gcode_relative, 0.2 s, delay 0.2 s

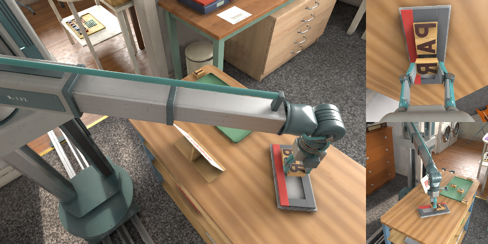R 675 636 70, 0 0 -100, 69 73 0, 49. Camera 764 205 761, -53 31 -79, 60 80 -9

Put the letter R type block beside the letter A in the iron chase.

G91 G1 X-0.6 Y0.2 Z-4.8 A0.0 B0.0 C0.0 S37.9
